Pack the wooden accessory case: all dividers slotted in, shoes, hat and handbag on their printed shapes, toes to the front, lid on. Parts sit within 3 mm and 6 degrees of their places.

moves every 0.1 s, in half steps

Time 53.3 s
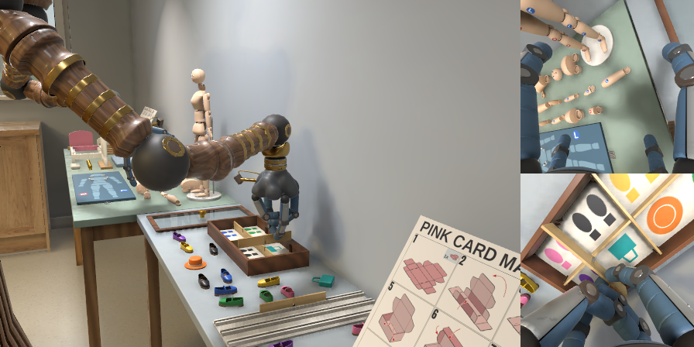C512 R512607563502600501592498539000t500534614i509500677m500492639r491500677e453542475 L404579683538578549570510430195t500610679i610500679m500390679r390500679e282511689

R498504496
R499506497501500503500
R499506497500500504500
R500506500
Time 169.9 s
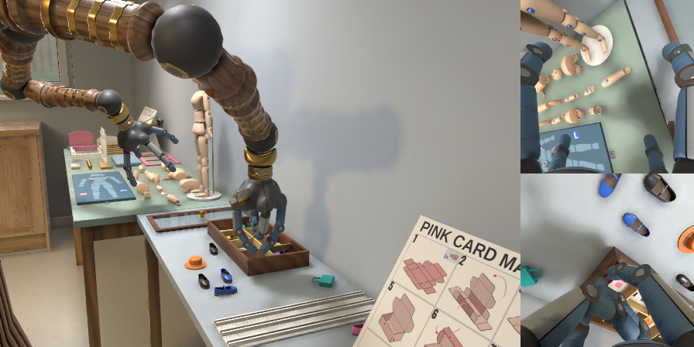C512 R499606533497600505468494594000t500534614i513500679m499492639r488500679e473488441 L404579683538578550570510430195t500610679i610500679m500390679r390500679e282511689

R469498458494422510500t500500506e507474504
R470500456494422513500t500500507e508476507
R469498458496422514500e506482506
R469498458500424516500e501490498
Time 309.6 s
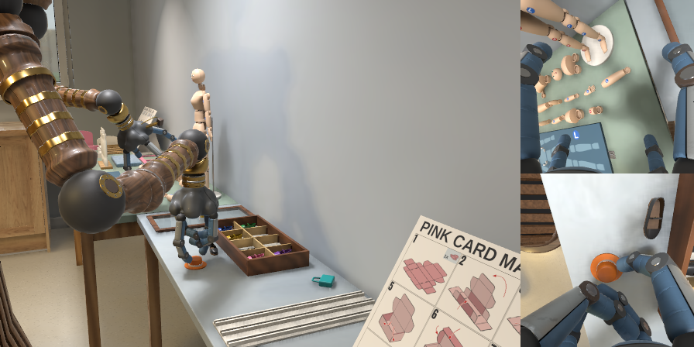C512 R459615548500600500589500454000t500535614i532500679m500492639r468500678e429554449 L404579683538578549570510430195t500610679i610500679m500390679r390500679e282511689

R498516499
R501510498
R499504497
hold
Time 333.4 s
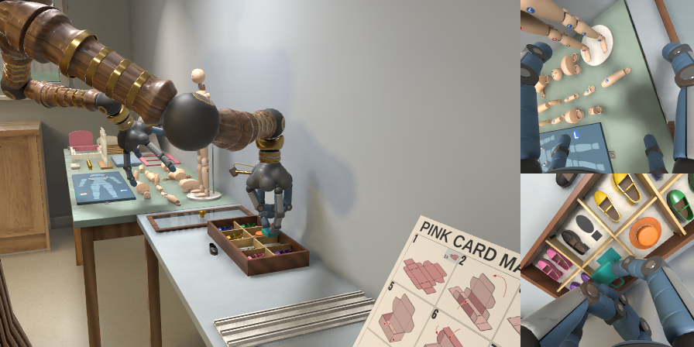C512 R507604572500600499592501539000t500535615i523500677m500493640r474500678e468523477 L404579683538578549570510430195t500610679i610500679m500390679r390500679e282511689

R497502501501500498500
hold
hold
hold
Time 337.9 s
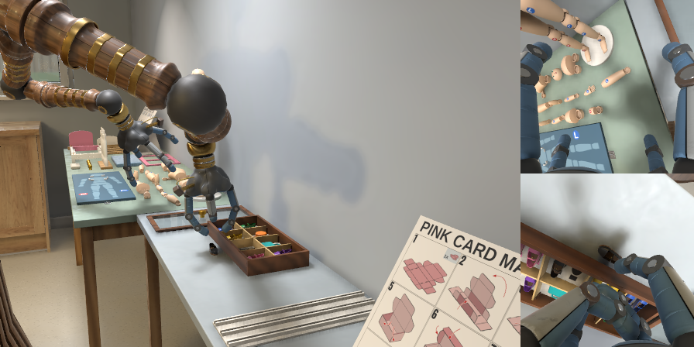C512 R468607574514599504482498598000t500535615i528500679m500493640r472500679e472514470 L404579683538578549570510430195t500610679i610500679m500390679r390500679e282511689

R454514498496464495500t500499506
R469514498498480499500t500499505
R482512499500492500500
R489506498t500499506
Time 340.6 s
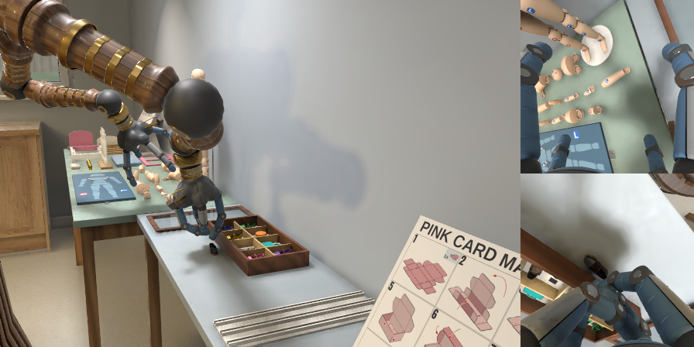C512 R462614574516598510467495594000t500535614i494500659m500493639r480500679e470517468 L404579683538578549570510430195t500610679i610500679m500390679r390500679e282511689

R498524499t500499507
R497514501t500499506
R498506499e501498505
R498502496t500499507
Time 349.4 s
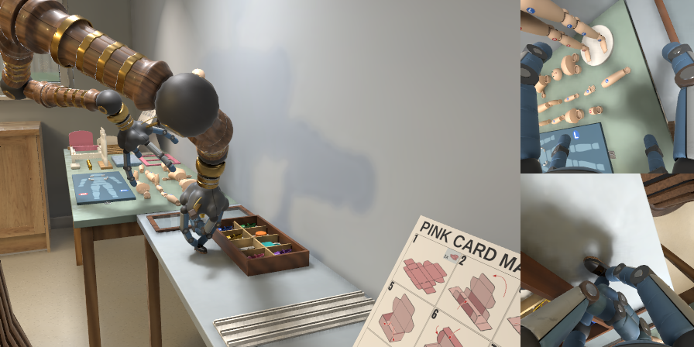C512 R458615572481596523445471578000t500535614i510500678m500492639r490501679e469514458 L404579683538578549570510430195t500610679i610500679m500390679r390500679e282511689

Ri493500498r509500497
hold
hold
hold
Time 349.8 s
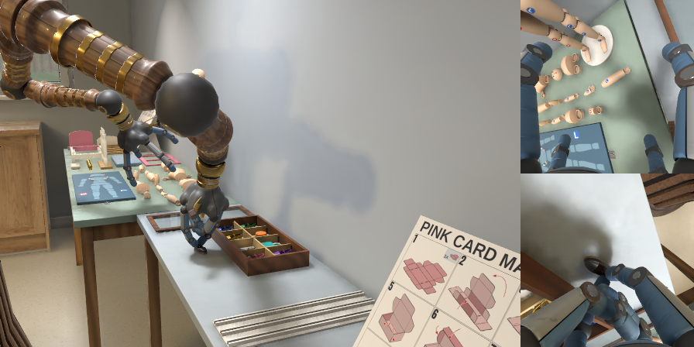C512 R458616572481596523445471578000t500535615i510500679m500493640r491501680e469514458 L404579683538578549570510430195t500610679i610500679m500390679r390500679e282511689

R499496497
R499492497
R499484497
R502476497
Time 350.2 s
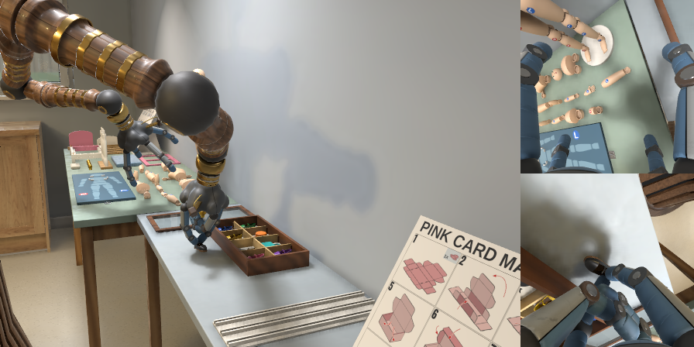C512 R458613572481596523445471578000t500535614i510500679m500492639r491501680e470513457 L404579683538578549570510430195t500610679i610500679m500390679r390500679e282511689

R510466495500502500500
R519458492500506500500
R528458491497518501500
R533466492496532500500e505482491
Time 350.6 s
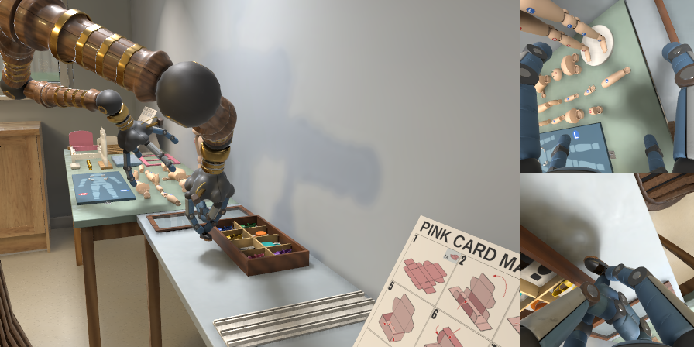C512 R463605571484596523453472584000t500535615i510500679m500493640r491501680e471509455 L404579683538578549570510430195t500610679i610500679m500390679r390500679e282511689

R534478495493548500500
R535488496493560500500
R533496496495566501500
R531498495497570501500
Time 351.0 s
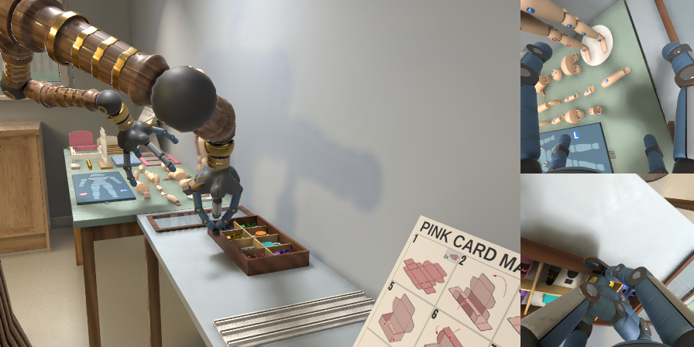C512 R471603571494597524496476597000t500535615i510500679m500492639r491501680e469511452 L404579683538578549570510430195t500610679i610500679m500390679r390500679e282511689

R530498493499572502500
R531498495500574500500e477536491
R531498495503574499500e475540494
R531500495504572500500e469548493
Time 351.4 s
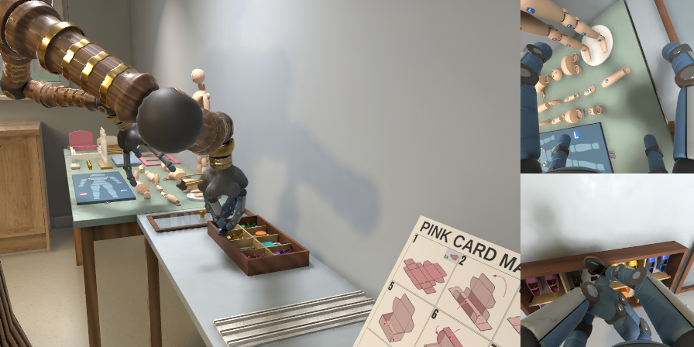C512 R478602570505597525543476587000t500535615i510500679m500493640r491501680e463519450 L404579683538578549570510430195t500610679i610500679m500390679r390500679e282511689

R531500495508572502500e464552494
R532500494509570501500e463552496
R534500495509562501500e465548500
R535502496510552499500e470540503
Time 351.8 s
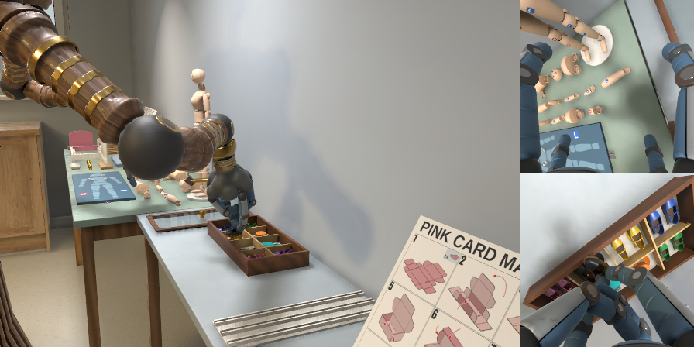C512 R487603569517595525583472548000t500535615i510500679m500493640r492501680e455531449 L404579683538578549570510430195t500610679i610500679m500390679r390500679e282511689

R534504495507538500500
R528506496504522500500
R518506497503510499500
R509506496
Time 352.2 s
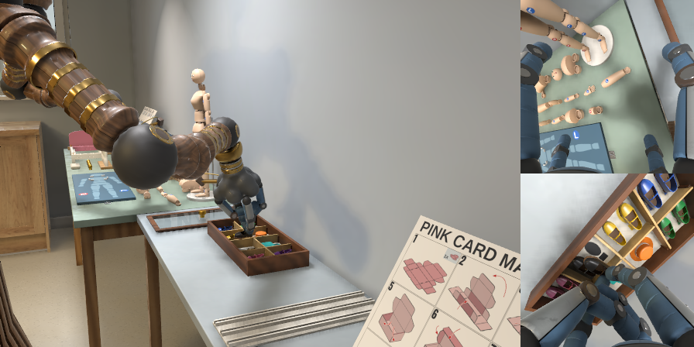C512 R493604568521595525590472534000t500535615i510500679m500493639r492501680e452535450 L404579683538578549570510430195t500610679i610500679m500390679r390500679e282511689

hold
hold
R498498499501500498500
hold
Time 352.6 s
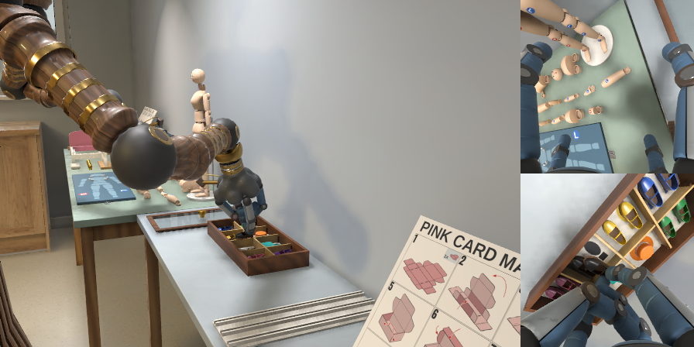C512 R493604568521594525589471534000t500535615i510500679m500493640r492501680e452535450 L404579683538578549570510430195t500610679i610500679m500390679r390500679e282511689

hold
R498508499
R496520502
R496526502
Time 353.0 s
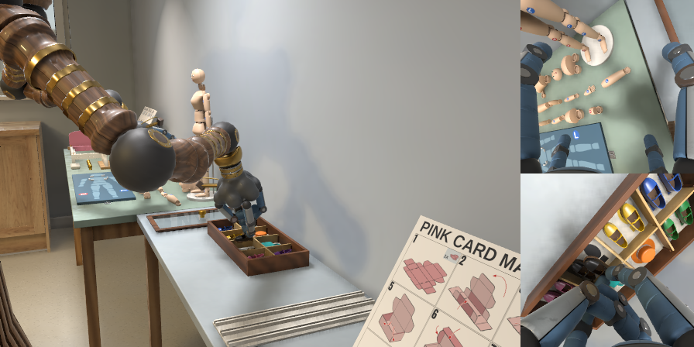C512 R492608569521594525589471534000t500535614i510500679m500492639r492501680e451536450 L404579683538578549570510430195t500610679i610500679m500390679r390500679e282511689

R497526501
R497526501
R496524500e499504506
R497518498
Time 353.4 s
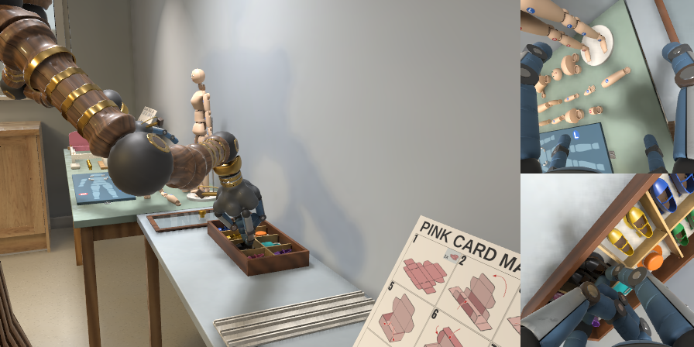C512 R492613569521594525589471534000t500535615i510500679m500493640r492501680e450538451 L404579683538578549570510430195t500610679i610500679m500390679r390500679e282511689

R498510499
hold
R498500499
R498502499i496500497r498499499
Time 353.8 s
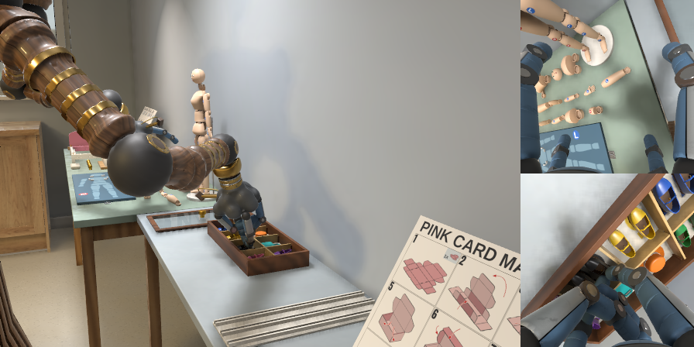C512 R492614570521594525589471534000t500535614i510500680m500492639r492501679e450539452 L404579683538578549570510430195t500610679i610500679m500390679r390500679e282511689

Ri497501497r494498501
R498502499r493497501
R498502499i496501496r495496500
Rt500499506i495500496r500496498
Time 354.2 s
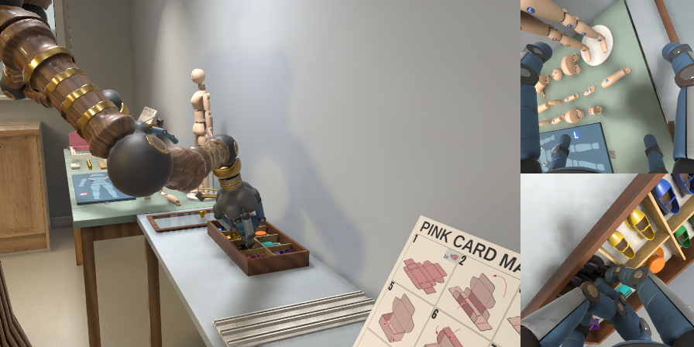C512 R492615570522594525589470534000t500535615i508501677m500493640r487500679e450539452 L404579683538578549570510430195t500610679i610500679m500390679r390500679e282511689

Rt500499505i494500496r505496497
hold
hold
Rt500500507i507500502r503501500
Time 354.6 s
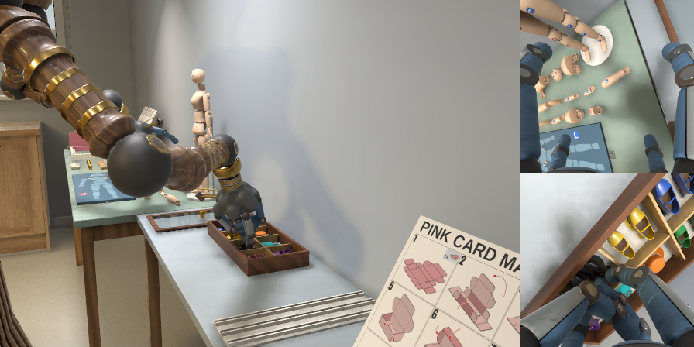C512 R492615570522594525589470534000t500535614i509500677m500492639r488499678e450539452 L404579683538578549570510430195t500610679i610500679m500390679r390500679e282511689

Ri511500504r505502500
Ri510500503
Ri504500501r501501500
Ri502500500r497500501
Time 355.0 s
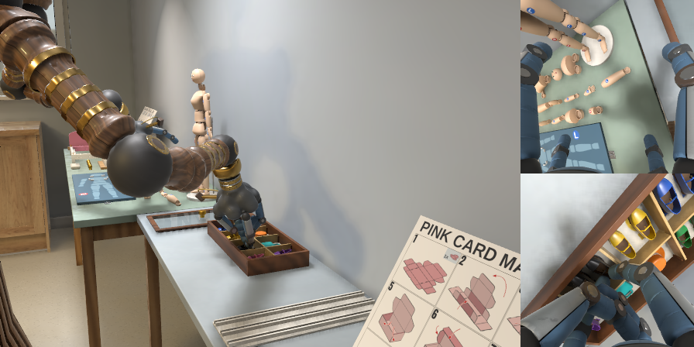C512 R492615570521594525589471534000t500535615i515501678m500493640r492501678e449539452 L404579683538578549570510430195t500610679i610500679m500390679r390500679e282511689

Rt500499506i499500501r496499501
R498500499i498500501
Ri496500500
Ri496499500
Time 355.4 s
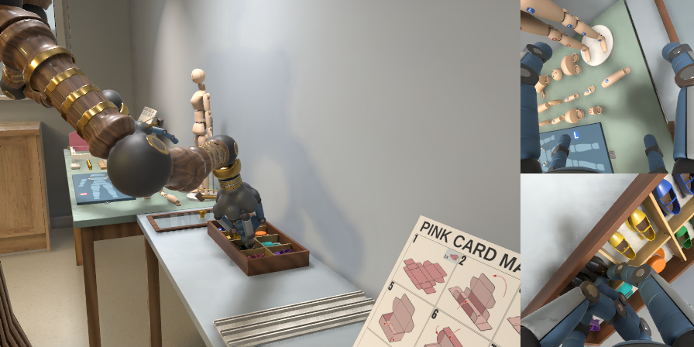C512 R492615570521594525589471534000t500535614i512501679m500493640r488500679e449539452 L404579683538578549570510430195t500610679i610500679m500390679r390500679e282511689

Rt500499507i498500500
Ri501500499
Ri504500500
Ri507500501
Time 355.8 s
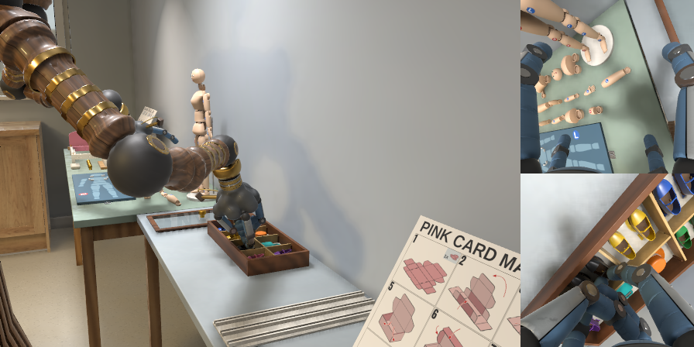C512 R492615570521594525589471534000t500535615i513501678m500492639r488500679e449539452 L404579683538578549570510430195t500610679i610500679m500390679r390500679e282511689

R499496497i502500500
R498492499t500499506
R497484498i499500500
R497476498500498500500i498500500
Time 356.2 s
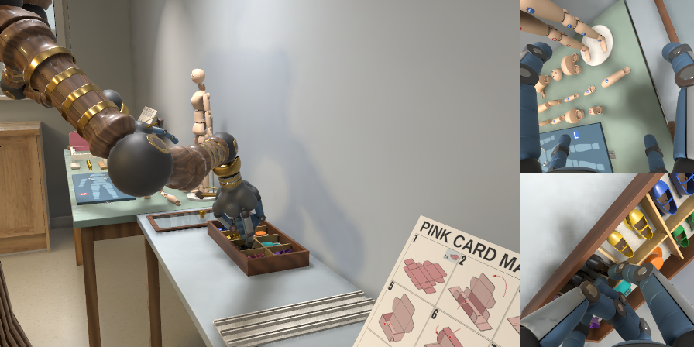C512 R492613570521594525589471534000t500535614i514501678m500492640r488500679e450539452 L404579683538578549570510430195t500610679i610500679m500390679r390500679e282511689

R501466503496492500500
R507458509490482501500t500500507
R511454521482468503500e566438545
R517454534476456504500e581420567
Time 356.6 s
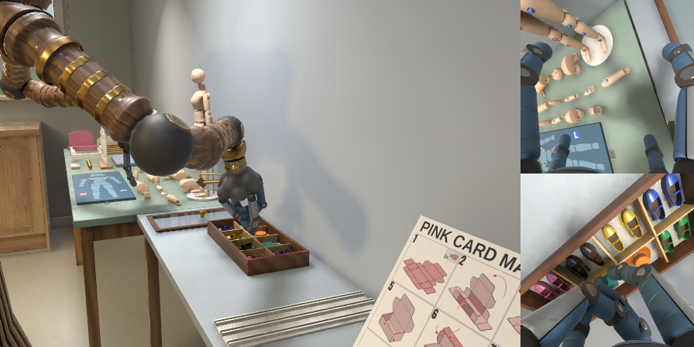C512 R493604573516597519582476553000t500535614i513501678m500492639r488500679e458530456 L404579683538578550571510430195t500610679i610500679m500390679r390500679e282511689

R524454545473442507500
R527454551473436510500
R522460548478442510500t500499506
R518468539482452510500t500499505m500492488
